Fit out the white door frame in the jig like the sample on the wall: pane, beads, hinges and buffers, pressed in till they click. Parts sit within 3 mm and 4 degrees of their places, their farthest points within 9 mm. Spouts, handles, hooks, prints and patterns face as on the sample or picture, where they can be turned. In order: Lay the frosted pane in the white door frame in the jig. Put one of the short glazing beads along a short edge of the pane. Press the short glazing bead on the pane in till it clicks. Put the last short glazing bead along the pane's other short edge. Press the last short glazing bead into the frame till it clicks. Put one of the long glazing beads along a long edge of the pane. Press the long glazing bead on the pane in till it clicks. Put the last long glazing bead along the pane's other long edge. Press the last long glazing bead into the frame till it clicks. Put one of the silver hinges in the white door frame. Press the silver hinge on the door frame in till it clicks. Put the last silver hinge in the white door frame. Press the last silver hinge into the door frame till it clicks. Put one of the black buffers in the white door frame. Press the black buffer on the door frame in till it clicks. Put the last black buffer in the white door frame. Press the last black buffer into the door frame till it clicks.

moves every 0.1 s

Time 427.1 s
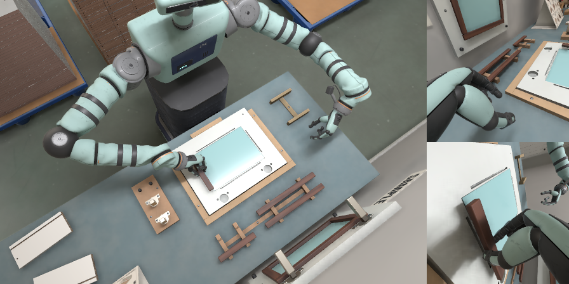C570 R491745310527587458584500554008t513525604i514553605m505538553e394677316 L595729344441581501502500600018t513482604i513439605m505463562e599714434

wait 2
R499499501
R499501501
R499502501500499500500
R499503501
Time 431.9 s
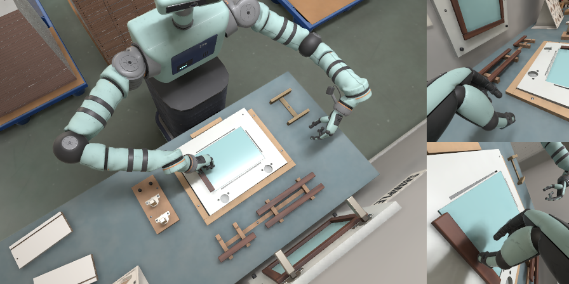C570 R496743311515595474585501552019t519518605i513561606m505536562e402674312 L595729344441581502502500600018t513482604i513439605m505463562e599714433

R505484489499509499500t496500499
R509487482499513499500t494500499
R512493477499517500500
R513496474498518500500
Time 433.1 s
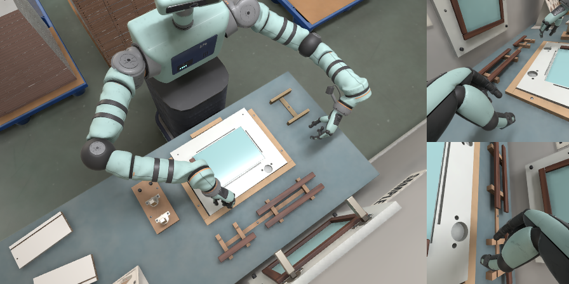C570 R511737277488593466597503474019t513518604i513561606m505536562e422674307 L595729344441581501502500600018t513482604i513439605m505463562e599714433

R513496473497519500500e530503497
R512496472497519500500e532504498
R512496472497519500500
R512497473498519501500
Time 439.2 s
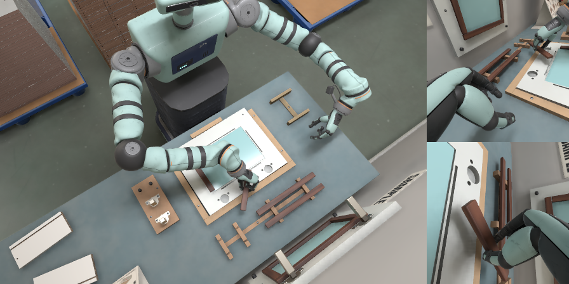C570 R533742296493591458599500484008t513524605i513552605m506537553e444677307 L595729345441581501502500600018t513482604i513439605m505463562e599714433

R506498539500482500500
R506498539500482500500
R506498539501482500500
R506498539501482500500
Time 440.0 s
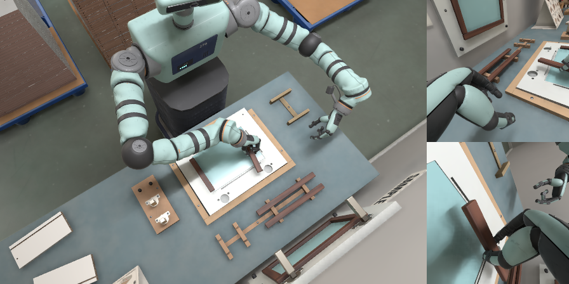C570 R540742330516590461592500539008t513524605i513552605m506537553e449676308 L595729345441581501502500600018t513482604i513439605m505463562e599714433

R505500534500485499500e513501503
R504502530500487499500
R503504524501491500500
R502504517500495500500
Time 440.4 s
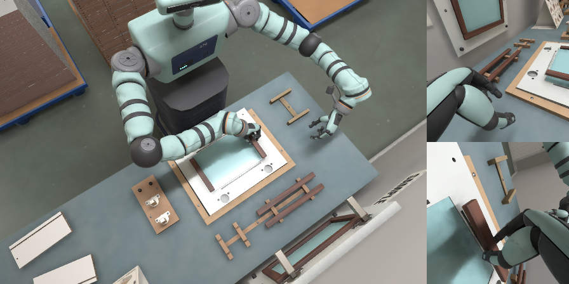C570 R543743342523590464584500554008t514524605i513552605m506538552e454677309 L595729344441581501502500600018t513482604i513439605m505463562e599715433

R500504510500497500500
R499503505
hold
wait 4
R499499500
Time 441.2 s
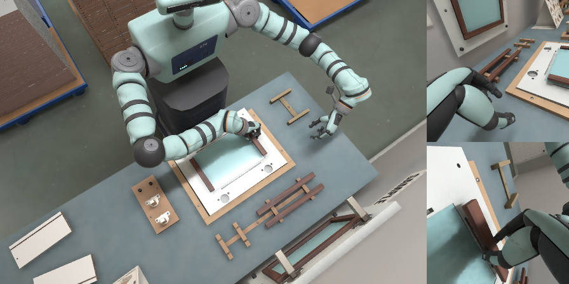C570 R543745344524590465583500555008t514524605i513552605m506538552e456678309 L595729344441581501502500600018t513482604i513439605m505463562e599715433

R499499499
hold
hold
hold
R499500501
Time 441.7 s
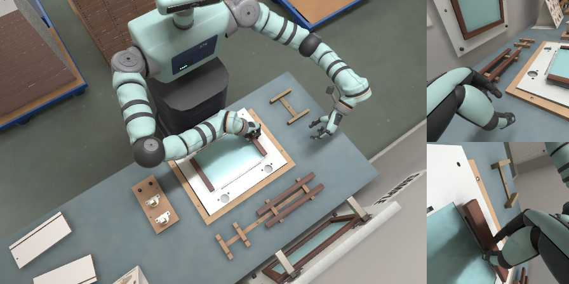C570 R543745344524590465583500555008t514524605i513552605m506538552e456678309 L595729344441581501502500600018t513482604i513439605m505463562e599715433

R500501501
R500503501500499500500
R499504501
R499504501
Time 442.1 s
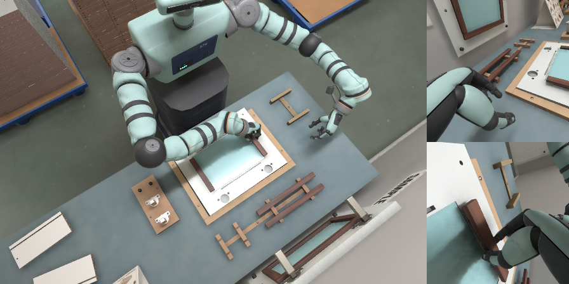C570 R543747344524590465583500556008t514524605i513552605m506538552e456680309 L595729344441581501502500600018t513482604i513439605m505463562e599715433

R499503501
hold
R498500501
hold
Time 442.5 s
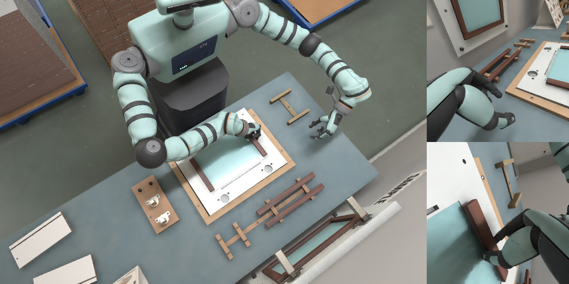C570 R543748344524590465583500556008t514524605i513552605m506538552e456681309 L595729344441581501502500600018t513482604i513439605m505463562e599715433

R499499500
R499499500
hold
Rt501511497i502490497
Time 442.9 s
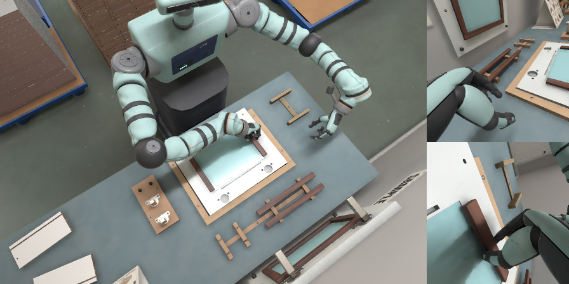C570 R543748344524590465583500556008t514524605i513552605m506538552e456681309 L595729345441581501502500600018t513482604i513439605m505463562e599715433

Rt500504499i500497499
Rt500499500i500501500
Rt500499500i500501500
Rt500498500i500502500
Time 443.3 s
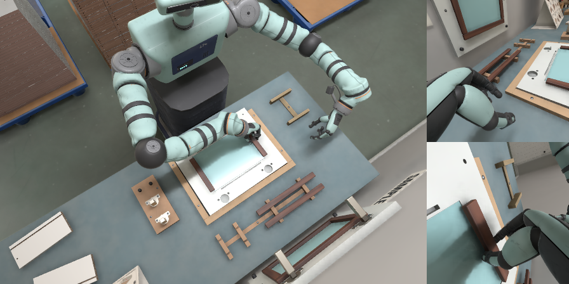C570 R543748344524590465583500556011t513522605i513553605m506538552e456681309 L595729344441581501502500600018t513482604i513439605m505463562e599715433

Rt500498500i500502500
Rt500494500i500507500m500500501
Rt500494500i500509500m500499505
Rt500496500i500509500
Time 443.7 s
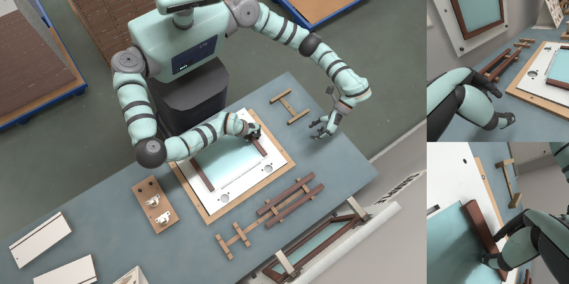C570 R543748344524590465583500556018t513518605i513558605m506537554e456681309 L595729344441581501502500600018t513482604i513439605m505463562e599715433

Ri500507500m500500505
Rt500501500m500500505
R499496501m500500505
R499492501501500501500i500501500
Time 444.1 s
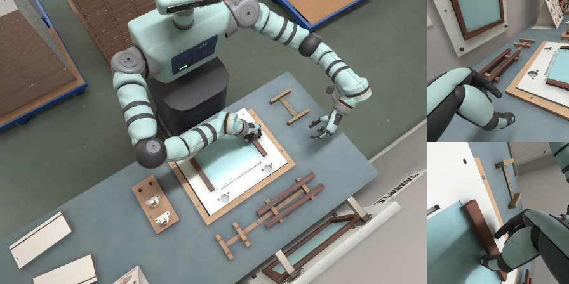C570 R543748344524590465583500556021t513517605i513565605m506537560e456681310 L595729344441581501502500600018t513482604i513439605m505463562e599715433

R501489501503500502500i500497500
R504488503504501503500i500496500
R508491506506501503500
R510497507506501503500
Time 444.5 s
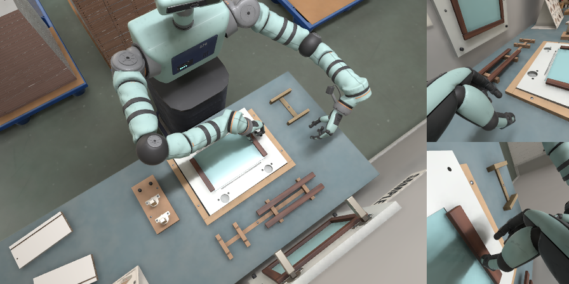C570 R546744346520594471583500555019t513518605i513562605m506537562e459675311 L595729345441581501502500600018t513482604i513439605m505463562e599714433

R507502505504501502500
R503505502502500501500
R500508501
R498509500
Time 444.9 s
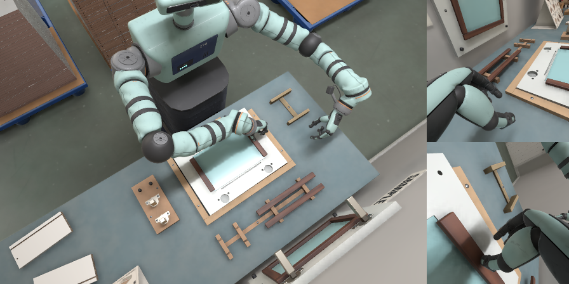C570 R548746347517595474584500555020t512517605i513561605m506537562e462676312 L595729345441581501502500600018t513482604i513439605m505463562e599714433

R498510499
R500510498
R500510497t504500500
R500510497t505501500
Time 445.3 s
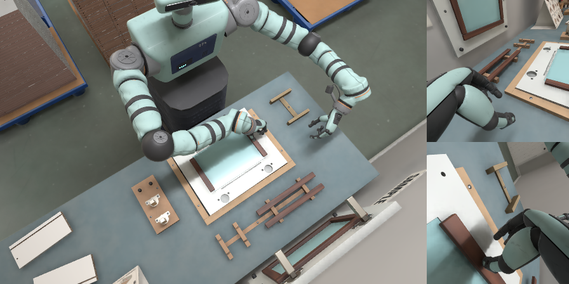C570 R548746348517595473584501555020t509517604i513561605m506537562e463676312 L595729345441581501502500600018t513482604i513439605m505463562e599715433

Rt506501501
hold
R500509497t507501501
R500506497t508501501 L499499496500499500500
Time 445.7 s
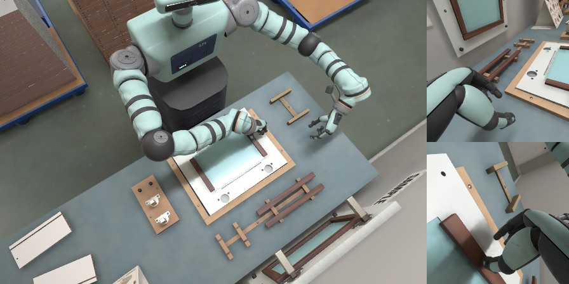C570 R548746348516595473584501555020t510517604i513561605m506537562e463676313 L595729345441581501502500600018t513482604i513439605m505463562e599715433

R500502497 L497500493500498500500
R499495497t508501501 L495500490500497500500
R497487497502500499500 L493499487500496499500
R491480493502502499500t503500501 L491499483500494499500
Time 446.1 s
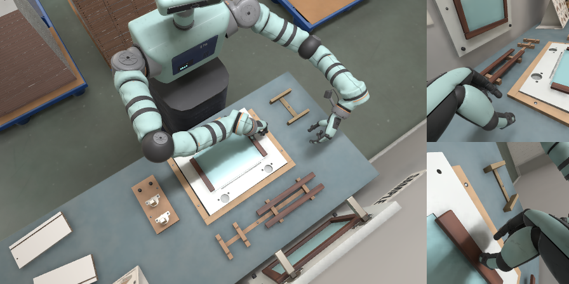C570 R548744346516595474584500555019t517518605i513561605m506537562e462674312 L594730340441581499497500600018t513482604i513439605m505463562e598715431

R484479487502504500500t497500500 L489500480500492499500
R477483477504505501500t495499500 L487500476500491499500
R472488469505507501500 L486501472500490499500
R468491463505509501500 L486503469500490499500
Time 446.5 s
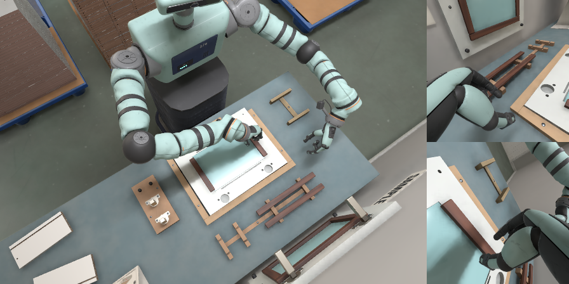C570 R539737336514597478588498548019t514518605i513561605m506537562e449668309 L589730329443581492484499599018t513482604i513439605m505463562e596716424

R465493460506509502500e459492495 L486503468500489498500
R464494460506509502500 L486503469500489498500
R464494461506510502500 L486502470500489499500
R465494461506510502500 L486502470500489499500
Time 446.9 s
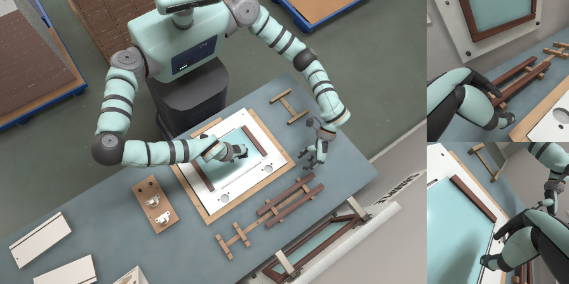C570 R523735319509599486594496534019t513517605i513561605m506537562e430666307 L583732314446583483468499595018t513482604i513439605m505463562e592716415

R465493460506509502500 L486503470499489499500
R465494460506509503500 L486504471499490499500
R465494460506510503500 L487504473500491498500
R465494460506510502500 L489505477500492499500
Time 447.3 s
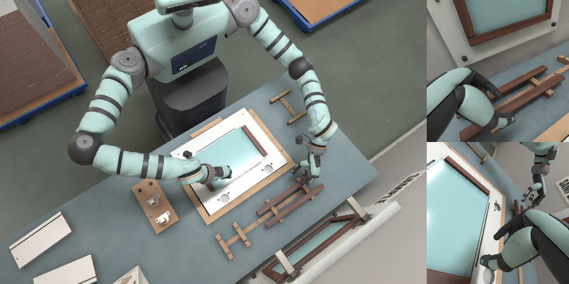C570 R508732300504600495598497520019t513517605i513561605m506537562e414668309 L578734300451583475455499589018t513482604i513439605m505463562e586715405

R465494461506510502500e480503505 L490506481500493499500
R465493461506509502500e484501505 L491507485500494499500
R467493462505509502500 L493507489500496499500
R471494466505508502500 L495506493499497500500
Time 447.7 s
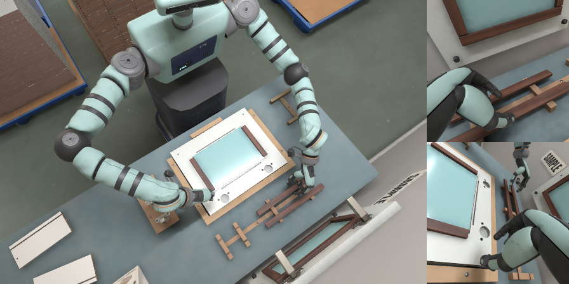C570 R492730283502600504600498505019t513517605i513561605m506537562e406669312 L574738293454584472447499585018t513482604i513439605m505463562e581715399

R475495472504507502500 L497504497
R482496481502505501500 L499504500
R489496488501504501500 L499502501500500500500
R495497495501502501500
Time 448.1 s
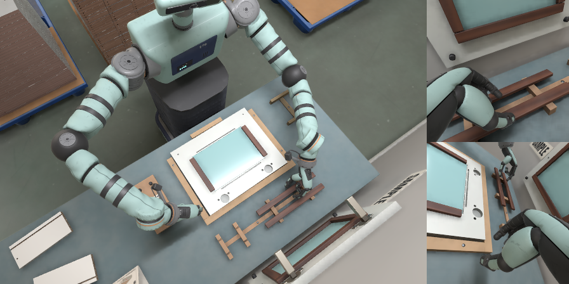C570 R483729273501600509600499497019t513517605i513561605m506537562e404670312 L573740291454584471446500584018t513482604i513439605m505463562e580716398

R499498500
hold
hold
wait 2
R502498503 L501498503
